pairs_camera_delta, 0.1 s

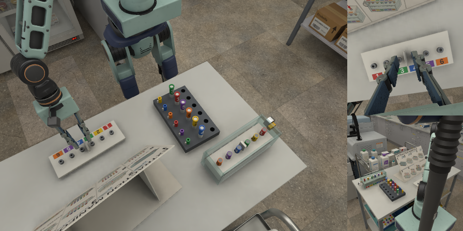R -303 77 777, 15 68 72, -81 50 -30, 32. Base. Camera 792, 0 -51 -86

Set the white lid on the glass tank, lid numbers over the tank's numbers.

position x=+0 y=+1 z=+5 rotation rx=+0.0 ry=+0.0 rz=+0.2 | base forward=+0 left=+0 turn_left=+0.0
